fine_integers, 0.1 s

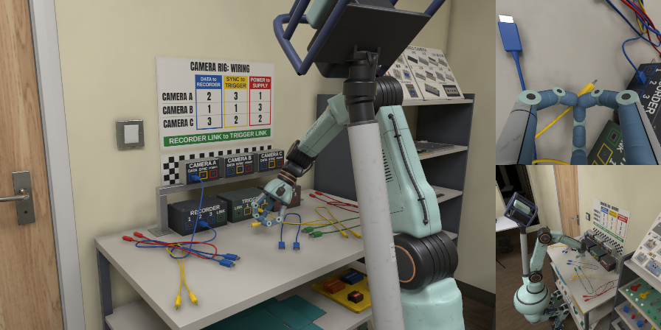R 444 58 889, 14 54 -83, 94 19 28, 3, tips 0 -9 133, 7 4 129, -8 7 133. Base. Camera -403 773 1296, 77 -61 -20, -62 -79 0
44397,5828,88864,-16953,-22358,-7913,263,0,-940,13282,702,416,12939,-807,654,13320,0,0,0

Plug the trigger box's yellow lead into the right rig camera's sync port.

44490,5709,90164,-17171,-22240,-7952,0,0,-606,13055,734,385,12917,-355,247,12948,11,0,1
